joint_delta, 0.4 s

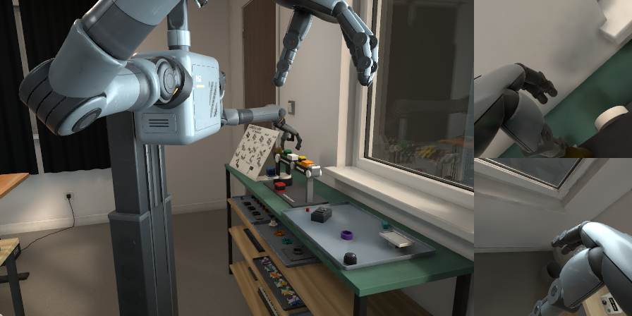R joints -1 81 41 103 -102 95 -165, 455 -438 525, 1 0 -100, 98 -18 0, 96, tips 17 -13 122, 29 106 123, 6 107 125, -18 107 121. L joints -24 55 38 76 57 -54 -14, 286 819 190, -7 14 -99, -87 -49 -1, 64, tips 11 -9 123, 27 -90 125, 6 -90 125, -13 -40 67. Torso joints 806. Base. Camera 464 -928 515, -25 94 -21, 97 25 -2

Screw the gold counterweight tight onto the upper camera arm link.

R502503496500501498503500t500500500 L495495502505494501508505t512506500i500500500m500500500r500500500 B500500498
